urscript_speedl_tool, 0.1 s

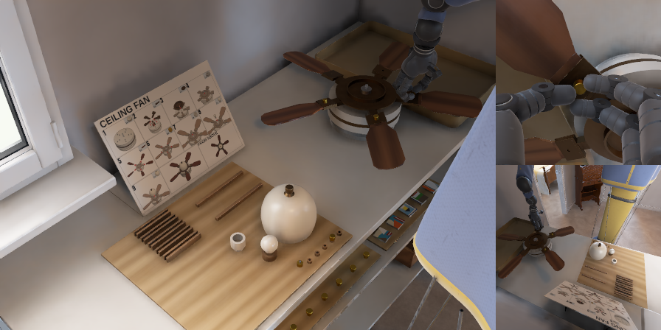R 492 1066 1528, 1 98 19, -89 10 -44, 0, tips 0 -14 159, 15 15 162, -15 1 156. Base. Camera 1996, -2 66 75, 100 3 0

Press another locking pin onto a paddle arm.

speedl(in_tool([-0.005, -0.002, 0.010, -0.13, 0.05, 0.02]), a=5)
rq_move(255)
set_thumb([0.000, 0.000, -0.010])
set_index([0.000, 0.000, -0.010])
set_middle([0.000, -0.002, -0.011])
set_base([0.000, 0.000, 0.00])
